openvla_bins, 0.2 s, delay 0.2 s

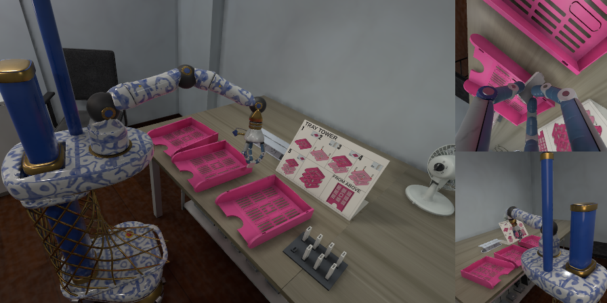R 111 40 1188, -8 96 28, 76 -13 64, 18, tips 0 -21 146, 8 4 142, -17 12 146. Base. Camera 822, 10 -82 -56

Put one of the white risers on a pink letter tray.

124 118 140 106 109 106 11 128 128 128 128 128 128 128 128 128 128 128 128
